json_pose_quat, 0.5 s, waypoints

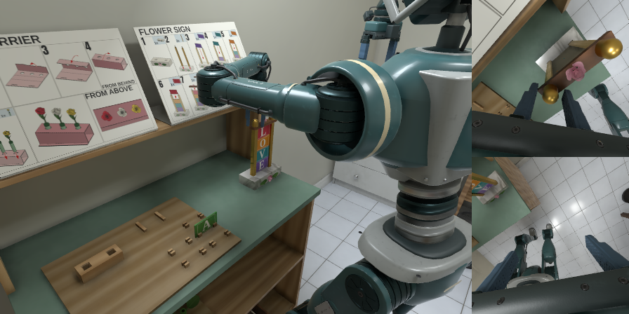R 355 -219 465, 0 0 -100, 0 -100 0, 110. L 531 112 254, 0 0 -100, -58 -82 0, 40. Base. Camera -320 621 639, 79 -40 -47, -45 -89 1
{"right": {"position": [0.355, -0.219, 0.465], "rotation": [0.000, -1.000, 0.000, 0.000], "gripper": 0.110}, "left": {"position": [0.531, 0.112, 0.254], "rotation": [0.000, 0.953, -0.302, 0.000], "gripper": 0.040}, "base": [0.000, 0.000, 0.000]}

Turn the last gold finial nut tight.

{"left": {"position": [0.515, 0.112, 0.302]}}
